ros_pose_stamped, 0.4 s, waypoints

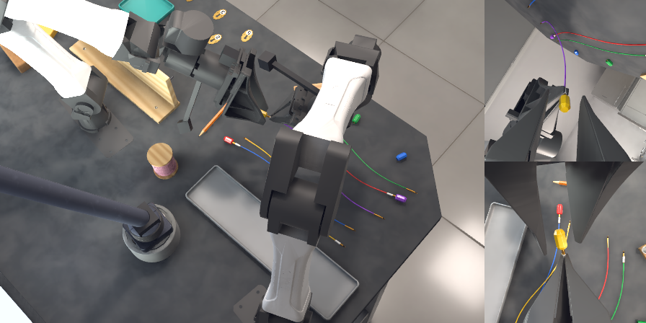R 297 -17 125, -30 44 -85, 84 55 -1, 2. L 282 7 127, 49 -76 -41, 68 64 -37, 36. Camera -44 -473 1073, 22 40 -89, 77 -64 -9
right_pose: {position: {x: 0.2972, y: -0.0165, z: 0.1255}, orientation: {x: -0.458, y: -0.845, z: -0.127, w: 0.245}}
right_gripper: {position: 0.0021}
left_pose: {position: {x: 0.2816, y: 0.0067, z: 0.1272}, orientation: {x: 0.241, y: 0.806, z: -0.351, w: 0.412}}
left_gripper: {position: 0.0360}

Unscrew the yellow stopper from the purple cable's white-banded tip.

right_pose: {position: {x: 0.2975, y: -0.0168, z: 0.1253}, orientation: {x: -0.458, y: -0.845, z: -0.127, w: 0.246}}
right_gripper: {position: 0.0000}
left_pose: {position: {x: 0.2816, y: 0.0067, z: 0.1272}, orientation: {x: 0.570, y: 0.620, z: -0.140, w: 0.521}}
left_gripper: {position: 0.0358}
